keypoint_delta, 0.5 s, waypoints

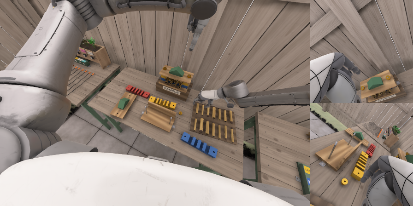R 311 603 385, -3 100 1, -92 -3 39, 42, tips 12 10 134, 16 89 135, 7 47 81, -11 44 71. L 163 210 453, 0 100 1, -25 1 -97, 68, tips 9 7 134, 17 -108 136, 6 -47 80, -11 -43 71. Base. Camera 770, 0 83 55, 100 0 0

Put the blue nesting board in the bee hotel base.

R513529509488499505514500496t502511500i500491500m500501500r500500500 L533616423507500534497501470t501484501i500515501m500500498r500499498 B500500500
